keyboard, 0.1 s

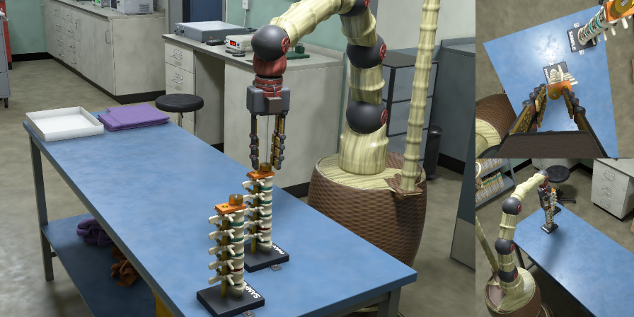R 76 482 1289, 0 100 1, -95 0 -30, 38. Base. Camera 749, 1 35 94, 100 -2 0

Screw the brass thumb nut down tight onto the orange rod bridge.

> q11
